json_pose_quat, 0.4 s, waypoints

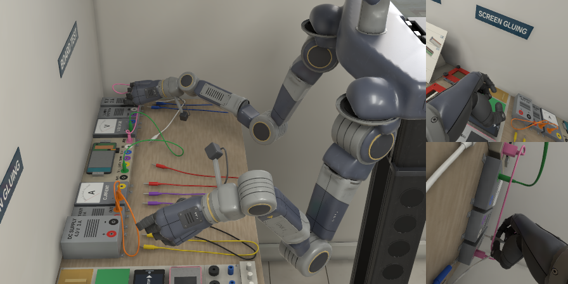R 641 -520 74, 54 -75 -39, 82 58 3, 0, tips 17 36 106, 19 56 108, 7 45 62, -10 43 56, -22 42 50. L 514 295 243, 50 -63 -59, -78 -62 0, 14, tips 17 -27 106, 17 -68 108, 6 -44 74, -10 -40 66, -21 -39 60. Base. Camera 430 1170 999, -3 -83 -55, -100 3 1
{"right": {"position": [0.641, -0.520, 0.074], "rotation": [0.498, 0.392, 0.735, -0.243], "gripper": 0.000, "thumb": [0.017, 0.036, 0.106], "index": [0.019, 0.056, 0.108], "middle": [0.007, 0.045, 0.062], "ring": [-0.010, 0.043, 0.056], "little": [-0.022, 0.042, 0.050]}, "left": {"position": [0.514, 0.295, 0.243], "rotation": [0.198, 0.803, -0.389, 0.406], "gripper": 0.014, "thumb": [0.017, -0.027, 0.106], "index": [0.017, -0.068, 0.108], "middle": [0.006, -0.044, 0.074], "ring": [-0.010, -0.040, 0.066], "little": [-0.021, -0.039, 0.060]}, "base": [0.000, 0.000, 0.000]}

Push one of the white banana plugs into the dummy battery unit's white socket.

{"right": {"position": [0.641, -0.520, 0.061], "rotation": [0.512, 0.391, 0.726, -0.242], "thumb": [0.018, 0.043, 0.103], "index": [0.020, 0.050, 0.105], "middle": [0.007, 0.045, 0.063], "little": [-0.022, 0.042, 0.051]}, "left": {"thumb": [0.016, -0.027, 0.107], "index": [0.018, -0.068, 0.108]}}
